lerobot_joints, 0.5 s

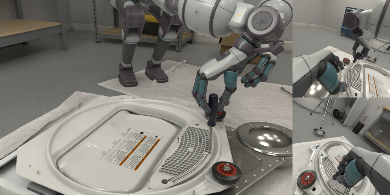R joints 105 -2 -53 33 18 -109 138, 956 -98 264, 1 0 -100, -37 -93 0, 14, tips 21 40 153, 34 76 154, 8 73 154. L joints 89 48 -70 93 70 -18 45, 825 96 283, -7 -71 -70, -100 9 0, 46, tips 21 -25 153, 34 -91 155, 9 -92 154. Torso joints 15. Camera 1542 -504 600, -86 30 -41, 33 94 0
{"right_j1.pos": 105.5, "right_j2.pos": -2.2, "right_j3.pos": -52.8, "right_j4.pos": 33.0, "right_j5.pos": 17.9, "right_j6.pos": -108.7, "right_j7.pos": 138.0, "right_grip.pos": 12, "right_thumb_x.pos": 20.6, "right_thumb_y.pos": 40.1, "right_thumb_z.pos": 152.9, "right_index_x.pos": 33.5, "right_index_y.pos": 75.8, "right_index_z.pos": 154.0, "right_middle_x.pos": 8.0, "right_middle_y.pos": 73.2, "right_middle_z.pos": 153.9, "left_j1.pos": 88.5, "left_j2.pos": 48.4, "left_j3.pos": -70.2, "left_j4.pos": 93.3, "left_j5.pos": 69.8, "left_j6.pos": -18.4, "left_j7.pos": 44.7, "left_grip.pos": 39, "left_thumb_x.pos": 21.4, "left_thumb_y.pos": -24.6, "left_thumb_z.pos": 153.2, "left_index_x.pos": 33.8, "left_index_y.pos": -91.2, "left_index_z.pos": 154.5, "left_middle_x.pos": 9.3, "left_middle_y.pos": -91.7, "left_middle_z.pos": 154.2, "t1.pos": 14.6}

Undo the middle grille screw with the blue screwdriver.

{"right_j1.pos": 106.7, "right_j2.pos": -3.9, "right_j3.pos": -52.8, "right_j4.pos": 28.3, "right_j5.pos": 17.7, "right_j6.pos": -106.2, "right_j7.pos": 137.2, "right_grip.pos": 0, "right_thumb_x.pos": 22.6, "right_thumb_y.pos": 58.9, "right_thumb_z.pos": 147.0, "right_index_x.pos": 30.5, "right_index_y.pos": 62.0, "right_index_z.pos": 149.2, "right_middle_x.pos": 9.0, "right_middle_y.pos": 66.8, "right_middle_z.pos": 151.7, "left_j1.pos": 88.5, "left_j2.pos": 48.4, "left_j3.pos": -70.2, "left_j4.pos": 93.2, "left_j5.pos": 69.9, "left_j6.pos": -18.4, "left_j7.pos": 44.6, "left_grip.pos": 39, "left_thumb_x.pos": 21.6, "left_thumb_y.pos": -24.1, "left_thumb_z.pos": 153.3, "left_index_x.pos": 33.8, "left_index_y.pos": -91.3, "left_index_z.pos": 154.5, "left_middle_x.pos": 9.4, "left_middle_y.pos": -91.8, "left_middle_z.pos": 154.2, "t1.pos": 14.6}
